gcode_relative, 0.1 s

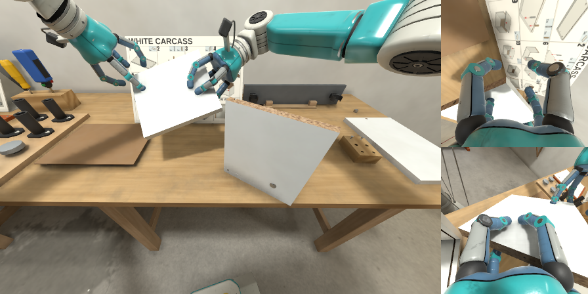R 516 -58 185, -28 83 -48, 94 15 -31, 19, tips 0 -16 121, 17 0 122, 0 16 123, -16 0 122. L 622 96 209, 51 -37 -77, 84 40 37, 90, tips 0 37 123, 36 0 123, 0 -66 125, -36 0 124. Base. Head -15 42. Camera 158 -22 322, 72 -19 -67, -26 -97 0

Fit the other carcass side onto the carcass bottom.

T1 G91 G1 X0.0 Y0.0 Z0.0 A0.0 B0.0 C0.0 S4.0
T2 G91 G1 X0.0 Y0.0 Z0.0 A0.0 B0.0 C0.0 S114.1
T2 M100 (middle) 0.0 -1.6 -0.4
